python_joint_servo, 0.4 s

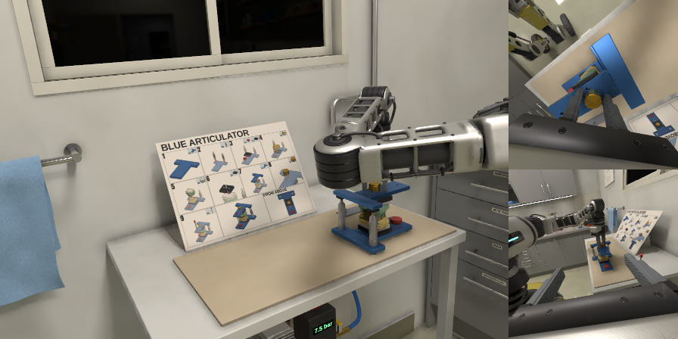R joints 22 26 8 124 -69 89 -37, 342 -116 270, 0 99 -15, 100 1 6, 110. L joints 75 61 -65 118 -90 104 -167, 382 258 145, 0 0 -100, 66 75 0, 36. Torso joints 441. Base. Camera -372 860 474, 90 -34 -28, -38 -92 -8
right.servo_j([0.377, 0.445, 0.141, 2.169, -1.204, 1.556, -0.648])
right.gripper.move(0.110)
left.servo_j([1.315, 1.073, -1.130, 2.058, -1.577, 1.816, -2.907])
left.gripper.move(0.036)
torso.move(0.441)
base.move(0.000, 0.000, 0.000)

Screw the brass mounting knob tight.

left.servo_j([1.306, 1.068, -1.118, 2.056, -1.581, 1.821, -2.250])
